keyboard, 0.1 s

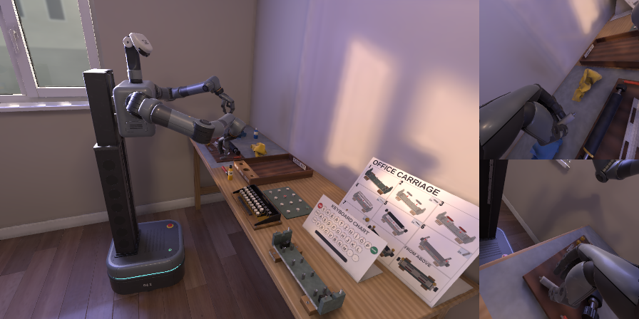R -71 583 1389, 0 100 0, -66 0 75, 24, tips 17 27 124, 25 67 124, 6 67 124, -13 40 67. L -64 397 1664, 0 100 1, -100 0 3, 9, tips 17 -33 123, 25 -59 125, 6 -59 125, -13 -42 58. Base. Camera 630, 2 41 91, 100 -5 0

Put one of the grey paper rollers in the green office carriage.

R> f3 L> x9
